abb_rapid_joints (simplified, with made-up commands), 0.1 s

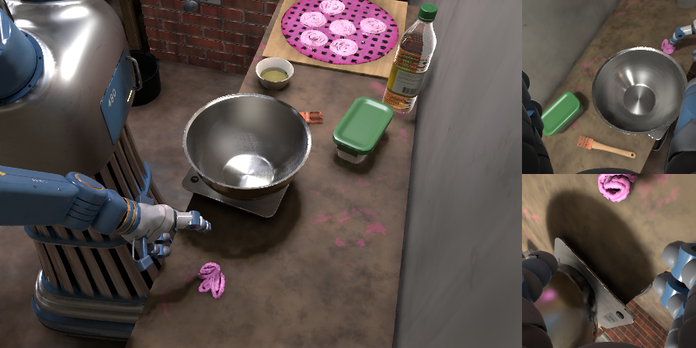R joints 70 57 22 129 153 27 -50, 363 -297 78, 59 24 -77, -77 -8 -63, 80, tips 0 -52 116, 15 50 118, -15 50 118. L joints -8 15 -7 138 -80 -32 100, 421 24 401, 46 -73 -51, -89 -39 -23, 115, tips 0 72 116, 15 -71 117, -15 -71 117. Torso joints 322. Camera 548 -742 858, -5 61 -79, 100 10 1
T_ROB_R: MoveAbsJ [69.9,56.5,21.8,129.2,152.7,27.3,-50.3], v10, fine, tool0;
T_ROB_R: g_MoveTo 80.0;
T_ROB_R: Set_thumb [0.0,-52.3,116.2];
T_ROB_R: Set_index [14.9,50.3,117.6];
T_ROB_R: Set_middle [-15.1,50.4,117.7];
T_ROB_L: MoveAbsJ [-8.3,14.9,-6.7,138.1,-79.6,-32.0,100.4], v10, fine, tool0;
T_ROB_L: g_MoveTo 114.6;
T_ROB_L: Set_thumb [0.0,72.0,115.6];
T_ROB_L: Set_index [15.2,-70.7,117.3];
T_ROB_L: Set_middle [-15.2,-70.7,117.3];
Set_torso [321.9];

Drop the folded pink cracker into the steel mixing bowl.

T_ROB_R: MoveAbsJ [66.0,53.9,19.9,126.6,153.0,21.7,-37.7], v200, fine, tool0;
T_ROB_R: g_MoveTo 80.3;
T_ROB_R: Set_thumb [0.0,-51.8,115.4];
T_ROB_R: Set_index [14.9,50.6,117.6];
T_ROB_R: Set_middle [-15.1,50.7,117.7];
T_ROB_L: MoveAbsJ [-8.3,14.7,-6.6,138.0,-79.9,-31.9,100.9], v10, fine, tool0;
Set_torso [320.6];
